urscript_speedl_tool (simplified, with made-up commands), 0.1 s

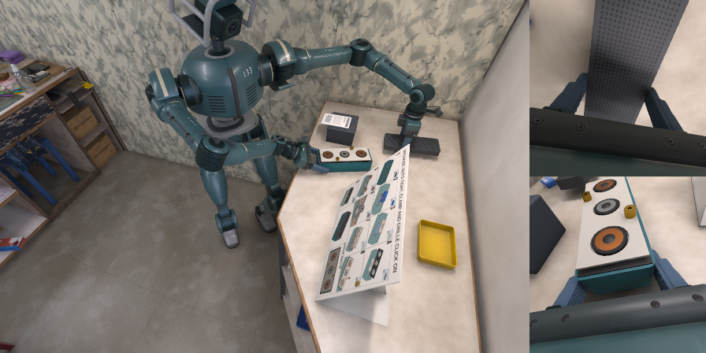R 188 813 800, 89 46 -1, -1 0 -100, 80. L 508 780 869, -1 100 -1, -26 -1 -97, 79. Base. Camera 830, -4 74 67, 100 6 0

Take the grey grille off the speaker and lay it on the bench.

right: speedl(in_tool([0.000, 0.000, 0.000, 0.00, 0.00, 0.00]), a=5)
right: rq_move(93)
left: speedl(in_tool([0.000, -0.016, 0.062, 0.00, 0.00, 0.00]), a=5)
left: rq_move(90)
set_base([0.000, 0.000, 0.00])
